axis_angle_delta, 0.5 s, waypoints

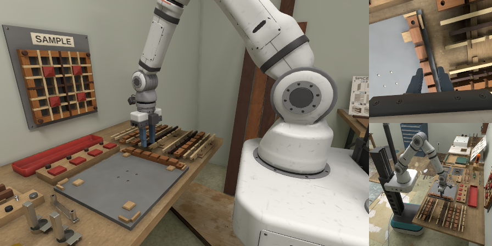R 510 -100 68, 0 0 -100, -30 -96 0, 30. Base. Camera 163 480 361, 31 -90 -31, -94 -33 1

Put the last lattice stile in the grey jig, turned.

position: 7.1 -5.8 0.1; rotation: 0.01 0.01 -1.00 33.9
base: 0.0 0.0 0.0
